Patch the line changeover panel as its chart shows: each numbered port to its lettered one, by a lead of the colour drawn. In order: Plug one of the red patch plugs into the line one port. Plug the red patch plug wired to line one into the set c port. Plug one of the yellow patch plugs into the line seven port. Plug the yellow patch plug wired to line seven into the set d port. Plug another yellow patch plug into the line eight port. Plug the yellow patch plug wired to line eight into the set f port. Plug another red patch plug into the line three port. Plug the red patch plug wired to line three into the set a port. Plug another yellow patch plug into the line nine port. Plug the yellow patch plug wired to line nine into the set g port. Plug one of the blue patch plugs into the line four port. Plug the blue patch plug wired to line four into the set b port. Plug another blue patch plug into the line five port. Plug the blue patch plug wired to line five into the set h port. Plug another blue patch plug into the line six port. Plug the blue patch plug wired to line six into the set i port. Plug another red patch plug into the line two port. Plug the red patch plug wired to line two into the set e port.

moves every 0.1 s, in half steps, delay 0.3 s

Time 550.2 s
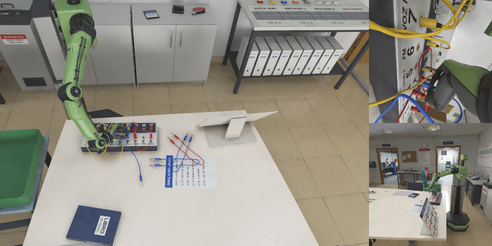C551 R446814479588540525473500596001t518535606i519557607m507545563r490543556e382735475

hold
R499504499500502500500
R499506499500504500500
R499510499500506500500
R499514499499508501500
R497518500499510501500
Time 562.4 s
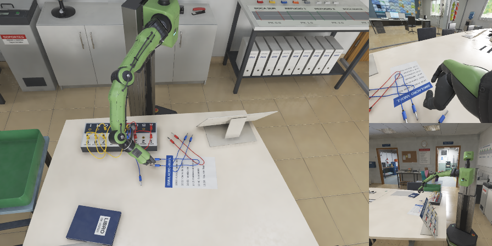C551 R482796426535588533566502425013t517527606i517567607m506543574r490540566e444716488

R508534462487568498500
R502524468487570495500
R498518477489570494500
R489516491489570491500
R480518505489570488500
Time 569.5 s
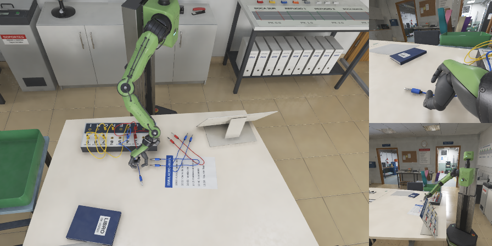C551 R466831429513580441405494471013t517527606i517567608m506543574r490541566e444752507

R505512479503500497500
R505512485503500497500
R503512489504500499500
R503514492504500499500
R502516493503500497500
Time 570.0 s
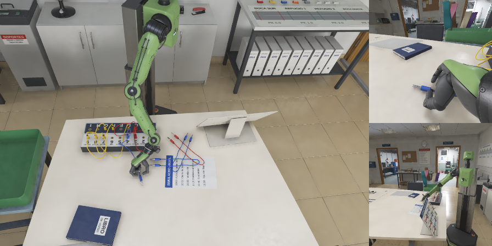C551 R468836421515582445405497469013t517527606i517567608m506543574r490541566e453756506

hold
hold
hold
hold
R500500500
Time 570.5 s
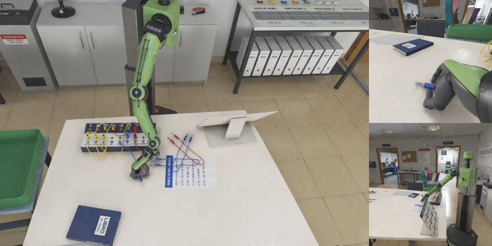C551 R469840419517584448405500469013t517527606i517567608m506543574r490541566e459758506

Rt500504500i500495500
Rt500505500i501494500
hold
Ri501494499
Rt500501500i500494500
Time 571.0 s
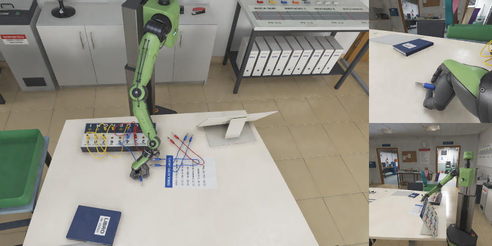C551 R469840419517584448405500469012t517528606i517566608m506543574r490541566e459758506

Rt500502500i500495500
Rt500503500
Rt500500499i500498499
Rt501502498i501496497m500500498r500500498
Ri501495497m500500497r500500497
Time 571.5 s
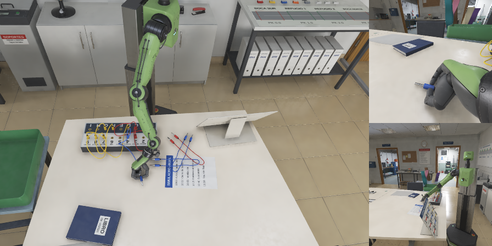C551 R469840419517584448405500469003t517532607i518557608m506543574r490541566e459758506

Rt501504499m500500497
Rm500500497r500500497
Rt499502499i500497499m500500497r500500497
R500502500501500501500m500500497
R500506500m500501498r500501498
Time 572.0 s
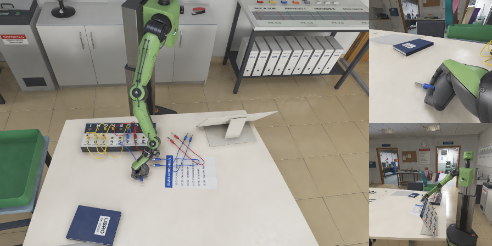C551 R469840419517584448405500469002t518533607i518557608m506543571r490541564e459758506

R501508501501500499500
R501508501i501496498
hold
Rt500502499i501495498m500500499r500500499
hold
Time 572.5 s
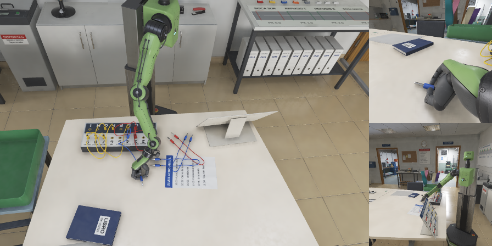C551 R469840419517584449405500469002t518534606i518557608m506544567r490541560e461758506

R499506501t500503499i501494498m500500498r500501498
Rm500500497r500501498
Rr500501498
Rm500501498r500501498
R500498500e501494501
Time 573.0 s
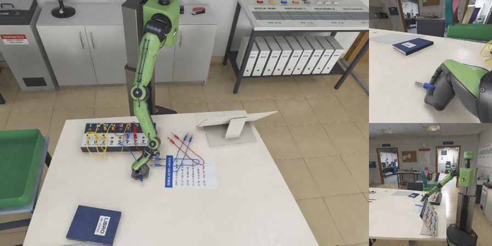C551 R469841419517584449405500469002t518534606i519557608m507544566r490542559e461758506

R500486500e501482501
R500470500e501468501
R499456501t499502498i500496497e497458500
R500444503t499501499i500497498m500499502r500499502e492452500
R500442503m500499503r500498503e489452500
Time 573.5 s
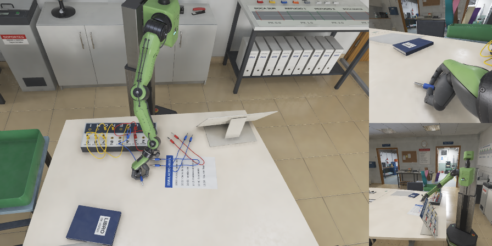C551 R469840419517584449405500469003t518533607i519557609m506545563r490543556e461756506

R500452500m500499503e497456500
R499456499m500500503r500499502e500456500
R500454500e497456500
R501450501e497456500
R499452501e497456500
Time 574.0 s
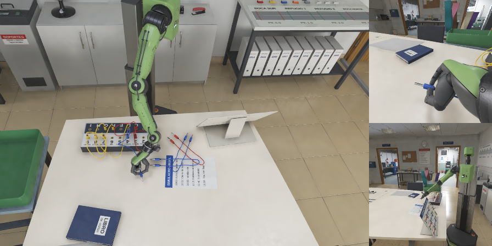C551 R469826419517584448405500469002t518533607i518557608m506544566r490542559e460744506

R499456501e500456500
R499454501e500456500
R500454500e500456500
R500460500e506458500
R500472500e513466502
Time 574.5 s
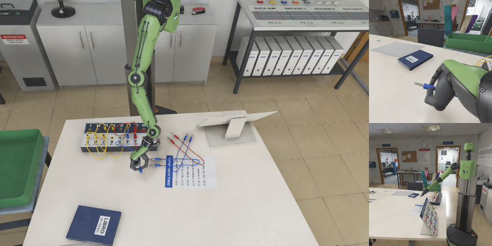C551 R469814419517584448405500469002t517533607i518557609m507544568r490541560e460731506

R501486501e508482500
hold
hold
hold
hold
